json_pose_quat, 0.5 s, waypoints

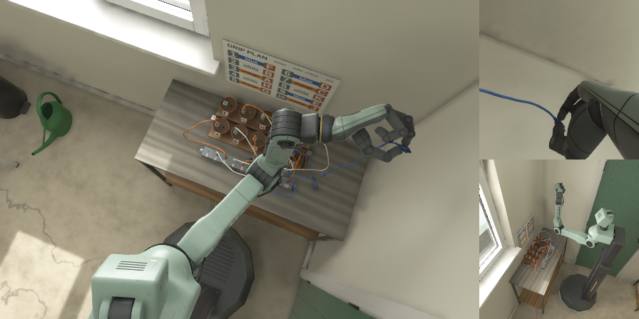R 535 -406 802, -30 -95 -7, 85 -30 44, 0, tips 23 42 129, 25 69 130, 8 54 76, -13 52 67. Base. Camera 212 -150 1519, 23 10 -97, 38 -93 0
{"arm": {"position": [0.535, -0.406, 0.802], "rotation": [0.514, 0.674, 0.289, -0.446], "gripper": 0.000, "thumb": [0.023, 0.042, 0.129], "index": [0.025, 0.069, 0.130], "middle": [0.008, 0.054, 0.076], "ring": [-0.013, 0.052, 0.067]}, "base": [0.000, 0.000, 0.000]}

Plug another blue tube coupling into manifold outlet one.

{"arm": {"position": [0.534, -0.405, 0.802], "thumb": [0.024, 0.050, 0.126], "index": [0.027, 0.060, 0.125], "middle": [0.008, 0.053, 0.077]}}
